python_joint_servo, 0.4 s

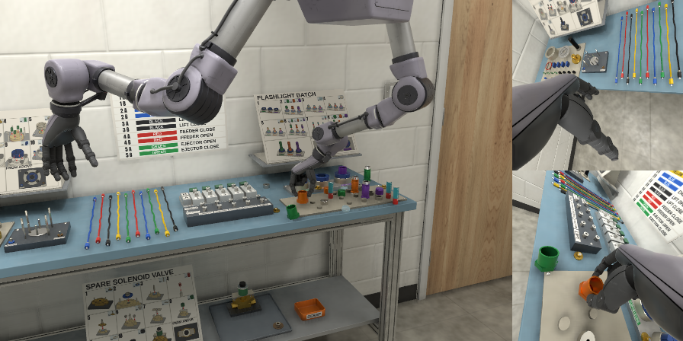R joints -23 0 91 22 -34 -34, 291 -232 915, 0 1 -100, 94 33 1, 16, tips 14 23 124, 22 67 125, 5 43 72, -11 40 64, -27 38 57. L joints 17 27 85 27 -87 3, 492 452 1142, -37 -5 -93, -93 -7 37, 96, tips 15 12 123, 26 -105 124, 5 -106 125, -16 -106 122, -40 -102 103. Torso joints 781. Base. Camera -441 945 1402, 60 -75 -28, -79 -62 -3
right.servo_j([-0.410, 0.004, 1.594, 0.379, -0.595, -0.587])
right.gripper.move(0.016)
right.move_thumb(0.014, 0.023, 0.124)
right.move_index(0.022, 0.067, 0.125)
right.move_middle(0.005, 0.043, 0.072)
right.move_ring(-0.011, 0.040, 0.064)
right.move_little(-0.027, 0.038, 0.057)
left.servo_j([0.305, 0.469, 1.479, 0.463, -1.526, 0.046])
left.gripper.move(0.096)
left.move_thumb(0.015, 0.012, 0.123)
left.move_index(0.026, -0.105, 0.124)
left.move_middle(0.005, -0.106, 0.125)
left.move_ring(-0.016, -0.106, 0.122)
left.move_little(-0.040, -0.102, 0.103)
torso.move(0.781)
base.move(0.000, 0.000, 0.000)

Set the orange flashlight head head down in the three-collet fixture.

right.servo_j([-0.395, 0.246, 1.630, 0.495, -0.613, -0.393])
right.gripper.move(0.001)
right.move_thumb(0.016, 0.035, 0.122)
right.move_index(0.021, 0.056, 0.122)
right.move_middle(0.005, 0.043, 0.068)
right.move_ring(-0.011, 0.040, 0.059)
right.move_little(-0.027, 0.038, 0.054)
